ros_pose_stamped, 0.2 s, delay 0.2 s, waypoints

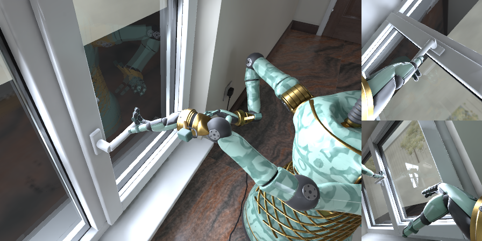R 317 -259 454, 80 57 -19, 60 -70 39, 81, tips 13 -10 103, 18 89 104, 3 90 105. L 591 -132 705, 64 -59 49, -39 30 87, 0, tips 54 -80 67, 19 -67 88, 4 -70 93. Camera 621 327 1065, -22 -71 -67, -97 25 4
right_pose: {position: {x: 0.3173, y: -0.2594, z: 0.4539}, orientation: {x: -0.673, y: -0.380, z: -0.631, w: 0.070}}
right_gripper: {position: 0.0806}
right_thumb: {thumb_x: 0.0126, thumb_y: -0.0103, thumb_z: 0.1033}
right_index: {index_x: 0.0178, index_y: 0.0890, index_z: 0.1043}
right_middle: {middle_x: 0.0034, middle_y: 0.0896, middle_z: 0.1053}
left_pose: {position: {x: 0.5914, y: -0.1322, z: 0.7053}, orientation: {x: 0.468, y: 0.189, z: 0.365, w: 0.782}}
left_gripper: {position: 0.0000}
left_thumb: {thumb_x: 0.0543, thumb_y: -0.0804, thumb_z: 0.0671}
left_index: {index_x: 0.0193, index_y: -0.0674, index_z: 0.0880}
left_middle: {middle_x: 0.0039, middle_y: -0.0697, middle_z: 0.0934}

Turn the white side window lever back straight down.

right_pose: {position: {x: 0.3159, y: -0.2595, z: 0.4551}, orientation: {x: -0.673, y: -0.380, z: -0.631, w: 0.070}}
left_pose: {position: {x: 0.5863, y: -0.1421, z: 0.6822}, orientation: {x: 0.500, y: 0.109, z: 0.392, w: 0.764}}
left_thumb: {thumb_x: 0.0549, thumb_y: -0.0800, thumb_z: 0.0672}
left_index: {index_x: 0.0193, index_y: -0.0673, index_z: 0.0879}
left_middle: {middle_x: 0.0038, middle_y: -0.0716, middle_z: 0.0935}
